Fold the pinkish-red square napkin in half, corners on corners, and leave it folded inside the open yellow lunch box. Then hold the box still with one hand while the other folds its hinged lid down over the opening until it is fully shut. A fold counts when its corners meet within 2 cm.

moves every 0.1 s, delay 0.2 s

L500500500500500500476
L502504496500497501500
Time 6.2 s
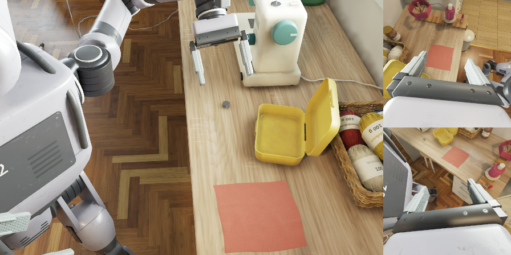C545 R445630324555563556577489437094e379651264 L517634421520564426402514485094e453629501

L506511489501492503500
L510517483502487505500
L512521479503483506500
L512522477503482506500
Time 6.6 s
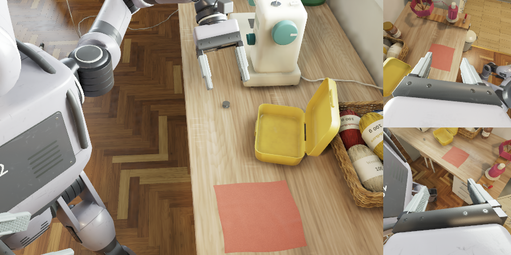C545 R445629324555563556577489437094e379651264 L519637418524565428403511478070e453628501

L512523477503482506500
L513523478502482506500
L513523478502482506500e531486488
L512522478503482506500e538494486
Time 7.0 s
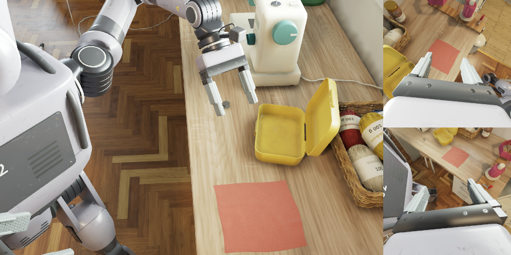C545 R445629324555563556577489437094e379651264 L524647408535571439411504454070e459619499

L512523478503482506500
L513523478503481506500
L513522478502482506500
L513522478502481505500
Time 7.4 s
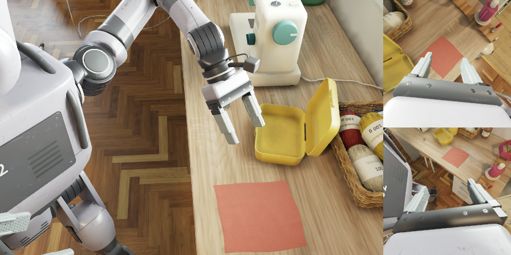C545 R445630324555563556577489437094e379651264 L529657398542577452426499433070e475616492

L513522478502481505500
L512522478502481506500
L512522478503482506500
L511522478503482506500e527540452
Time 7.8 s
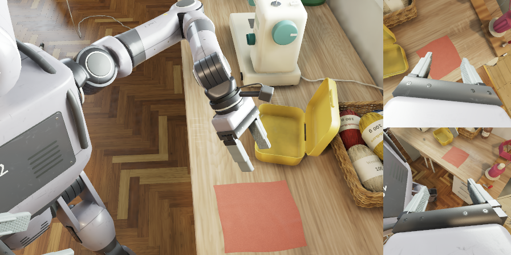C545 R445629324555563556577489437094e379651264 L534666389546582467447496415070e496632480

L511523477503482506500
L510523477503482506500
L510523477503482506500
L510522478502482505500
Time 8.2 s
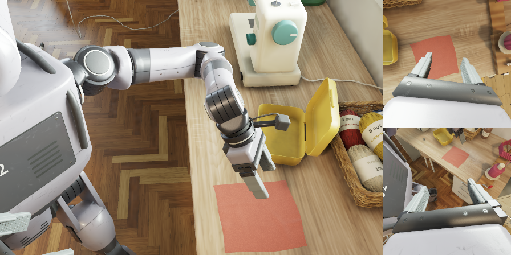C545 R445629324555563556577489437094e379651264 L539676380544588483471496404070e508650460

L510522478502482505500e508506462
L509521480502484505500e506502467
L508518482502486505500e505500471
L505513488501490504500e503500480
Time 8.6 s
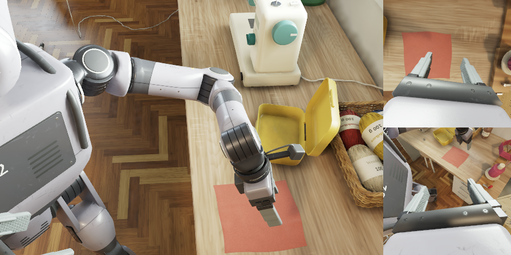C545 R445629324555563556577489437094e379651264 L543686370539592498498499400070e512657442

L503505494
hold
hold
L500502500500500500470
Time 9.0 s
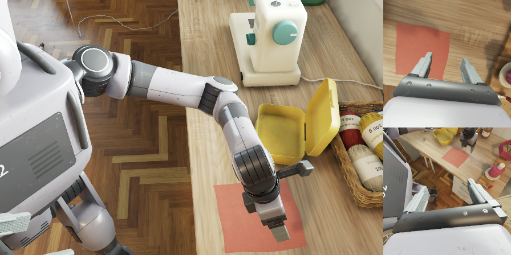C545 R445630324555563556577489437094e379651264 L545690366535594504510500400070e513657433

L504514500
L509528501
L512541501500501500500
L514547501
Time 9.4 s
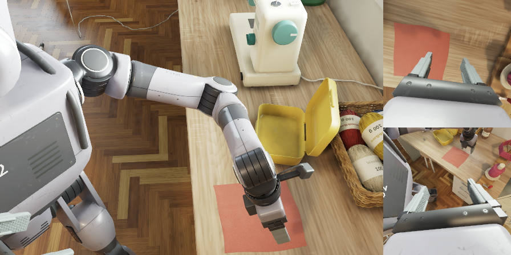C545 R445629324555562556577489437094e379651264 L546694366535594504510500400065e513658433

L513542501
L511534501
L509526501
L507521501
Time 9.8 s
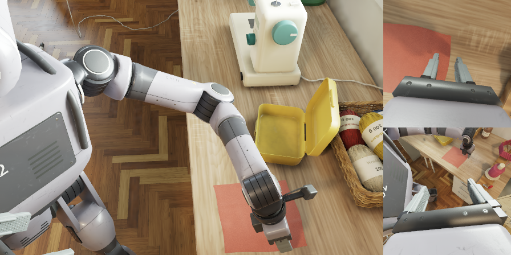C545 R445630324555563556577489437094e379651264 L551711366535594504509501400040e511663434

L505512500
hold
hold
L500508501
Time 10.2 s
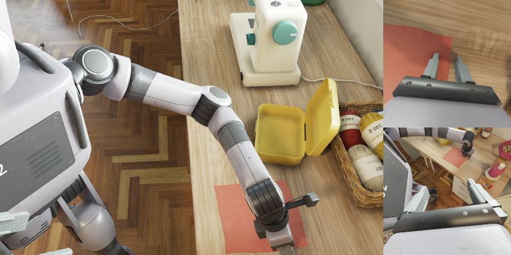C545 R444629324555562556577489437094e379651264 L553717366535594504509500400040e510666433

L500508501499500500497
hold
hold
hold
hold
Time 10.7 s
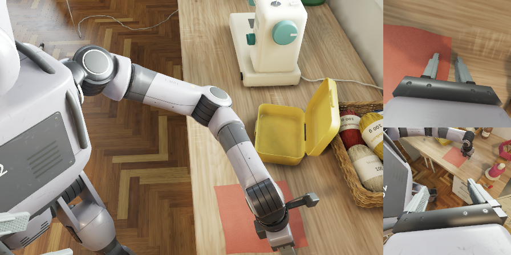C545 R444629324555562556577489437094e379651264 L554717366535593504509500400040e510666433

L500508500500501501497
hold
L500508500499500500497
hold
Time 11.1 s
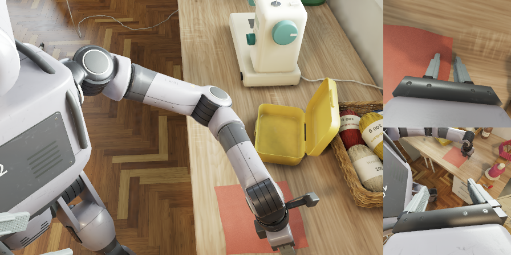C545 R444629324555562556577489437094e379651264 L554717367535593504509501400035e510666433

L500508500499500501497
hold
L500508500499500501497
hold
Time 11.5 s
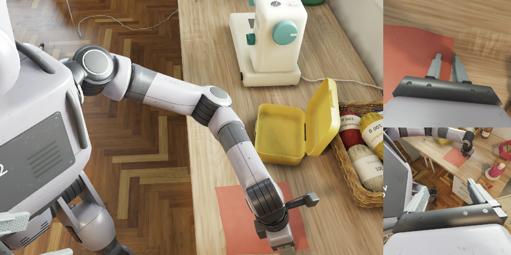C545 R444629324555562556577489437094e379651264 L554717367535593504509501400030e510665433

L499508500499500500497
hold
L499508500500500501497
hold
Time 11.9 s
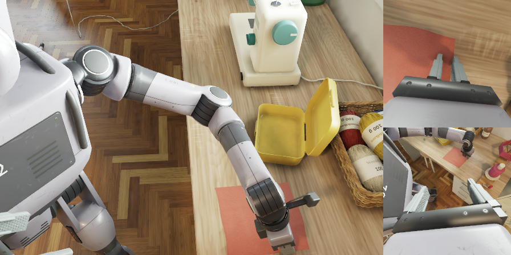C545 R444629324555562556577489437094e379651264 L554717367535593504509500400025e510665433

L499508499499500501497
hold
L499508500499500500497
hold
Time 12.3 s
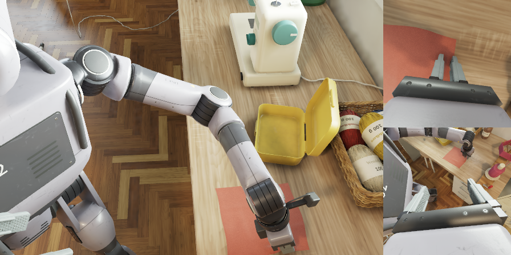C545 R444629324555562556577489437094e379651264 L554717367535593504509501400019e510665433

L499508500500500501497
hold
L499508500500500501497
hold
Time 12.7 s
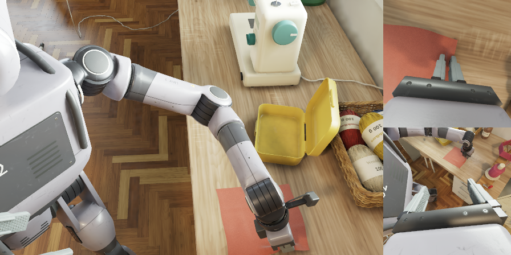C545 R444629324555562556577489437094e379651264 L554717367536593504509500400014e510666433

L499508500499500501497
hold
L499508499500500501497
hold
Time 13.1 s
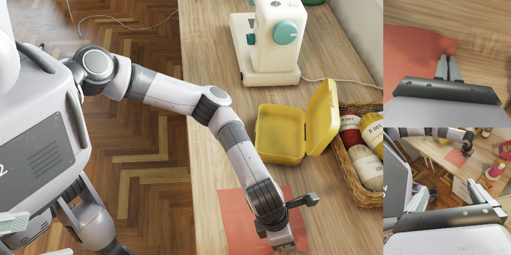C545 R444629324555562556577489437094e379651264 L554717367536593503509500400008e510665433

hold
hold
L499508500
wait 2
L498497507496501500500
L498486514492501500500
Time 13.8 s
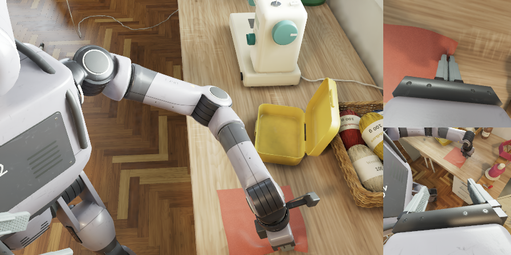C545 R444629324555562556577489437094e379651264 L554717366535593504509500400007e510666433

L499474520489501500507
L498468523488501500500
L498472528486502500500
L498477533484502499500
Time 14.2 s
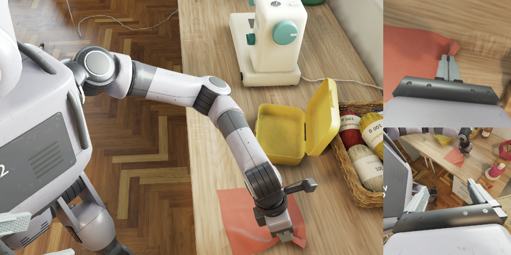C545 R445629324555563556577489437094e379651264 L554711371536593494508491401005e510663443

L497485535484502499500
L496493535485502500500
L497502533487502500500
L498507531489502500500
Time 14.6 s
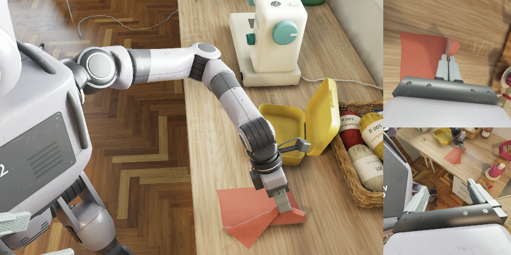C545 R445629324555562556577489437094e379651264 L553701385537589473505469405006e504652466

L498513528492501500500
L498515526494501500500
L498519523496501500500
L499519520497501500500
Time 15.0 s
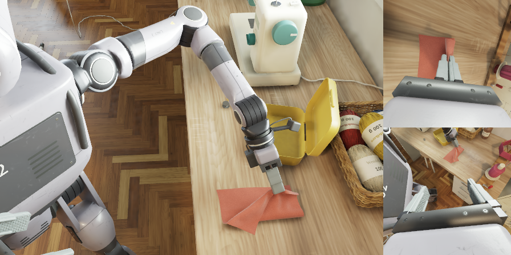C545 R445629324555562556577489437094e379651264 L552704398536583458503454411006e496636480

L500519517
L500516514
L500510507
L500504502
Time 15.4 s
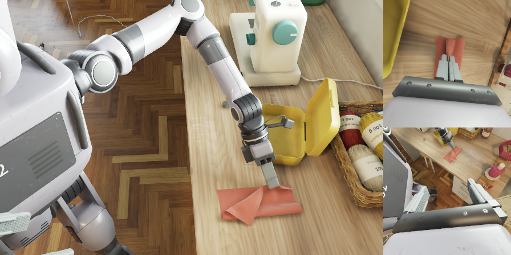C545 R445629324555563556577489437094e379651264 L552712407536581454502450413006e494630482

hold
hold
L500500500500501500524
hold
L500500500500500500500
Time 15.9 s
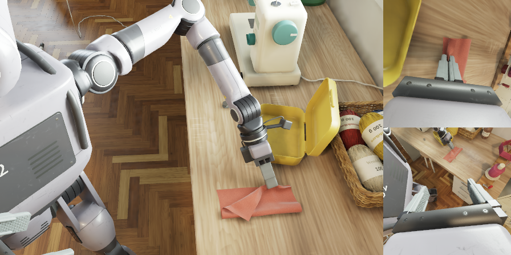C545 R445629324555563556577489437094e379651264 L552714409536581454502450413006e494630482

hold
hold
hold
hold
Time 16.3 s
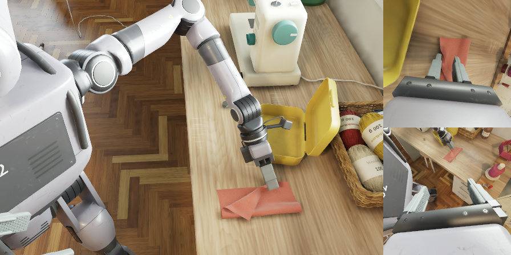C545 R445629324555563556577489437094e379651264 L552714408536581454501450413030e494630482

hold
L499499501
L497486504500501500500
L495472506501503499530
L497471505503509497500
L499480502504515496500
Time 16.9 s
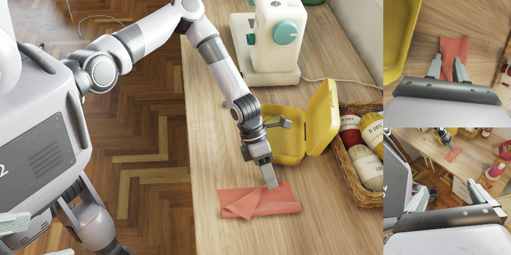C545 R445630324555563556577489437094e379651264 L551712409535581454501450413030e493628482

L503489500505518496500
L504493499505519496500
L503495498505519495500
L504495499505519495500
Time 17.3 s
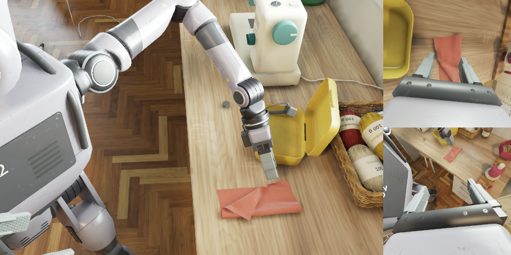C545 R445629324555563556577489437094e379651264 L551703411531582452483455412060e491622484

L504495499506519495500
L504495499506519495500
L503495499505519495500
L503495499505519495500
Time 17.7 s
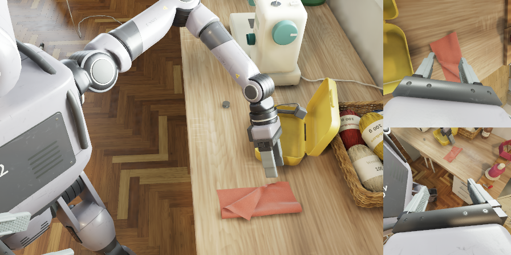C545 R445629324555563556577489437094e379651264 L552700410523584451456464418060e492625483

L504495499506519495500
L504495499506519495500
L504495499506519495500
L504495499505518495500
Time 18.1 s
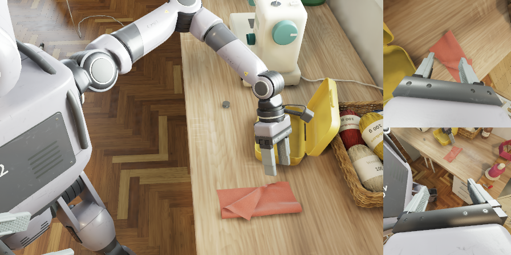C545 R445629324555563556577489437094e379651264 L554698410516586452433474431060e493629482

L504495499505518496500
L504496500506519496500
L504495500506519495500
L504495500505518495500
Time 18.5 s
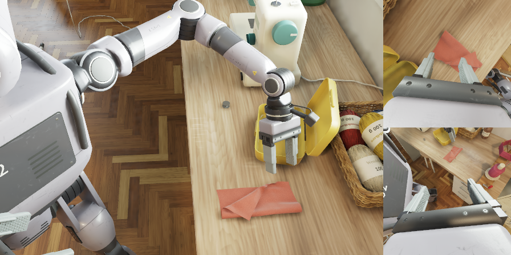C545 R445629324555563556577489437094e379651264 L555696409509589456415484450060e496634480

L504495500505518495500
L504495500505518495500
L504495500505517495500
L504496500505515496500
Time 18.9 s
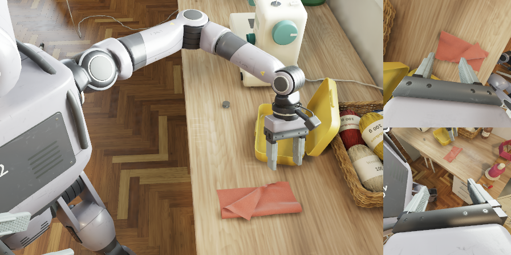C545 R445629324555563556577489437094e379651264 L557694409504592461404493474060e499639477

L502498500503509498500
hold
L500500500
L500500500500500500500
